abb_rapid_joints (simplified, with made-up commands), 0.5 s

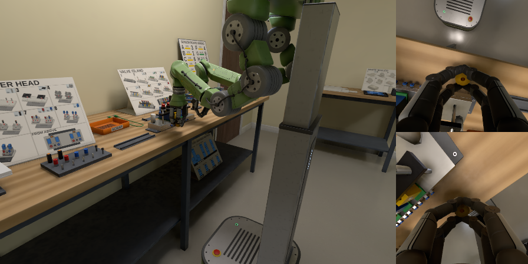R joints -16 -40 94 51 131 134 -85, 423 -101 53, 0 0 -100, -62 -78 0, 0, tips 20 -4 146, 18 6 147, -18 3 145, -18 -3 146. L joints -14 -31 74 71 117 151 53, 418 111 52, 0 0 -100, -21 98 0, 0, tips 20 3 145, 18 -3 146, -18 -4 146, -18 7 147. Torso joints 718. Base. Camera -240 965 397, 50 -80 -34, -84 -55 4
T_ROB_R: MoveAbsJ [-15.7,-39.6,94.4,51.0,130.6,133.5,-85.2], v10, fine, tool0;
T_ROB_R: g_MoveTo 0.0;
T_ROB_R: Set_thumb [19.8,-3.5,145.9];
T_ROB_R: Set_index [18.4,6.2,146.8];
T_ROB_R: Set_middle [-18.4,2.7,144.8];
T_ROB_R: Set_ring [-18.4,-3.1,145.9];
T_ROB_L: MoveAbsJ [-14.4,-31.0,73.8,71.4,117.2,151.2,53.5], v10, fine, tool0;
T_ROB_L: g_MoveTo 0.0;
T_ROB_L: Set_thumb [19.8,3.5,145.5];
T_ROB_L: Set_index [18.4,-2.5,145.9];
T_ROB_L: Set_middle [-18.4,-4.4,146.2];
T_ROB_L: Set_ring [-18.4,7.2,146.7];
Set_torso [717.8];
Set_base [0.0,0.0,0.0];

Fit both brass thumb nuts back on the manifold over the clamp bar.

T_ROB_R: MoveAbsJ [-13.6,-19.9,88.5,46.6,114.6,154.4,-125.0], v200, fine, tool0;
T_ROB_R: Set_thumb [18.1,7.0,140.6];
T_ROB_R: Set_index [18.4,-11.2,137.3];
T_ROB_R: Set_middle [-18.4,-10.9,137.2];
T_ROB_R: Set_ring [-18.4,13.0,137.3];
T_ROB_L: MoveAbsJ [-12.8,-22.3,86.3,54.6,104.0,165.6,92.7], v200, fine, tool0;
T_ROB_L: g_MoveTo 0.4;
T_ROB_L: Set_thumb [18.1,-6.0,140.6];
T_ROB_L: Set_index [18.4,12.4,137.9];
T_ROB_L: Set_middle [-18.4,11.6,138.2];
T_ROB_L: Set_ring [-18.4,-11.0,137.6];
Set_torso [722.9];
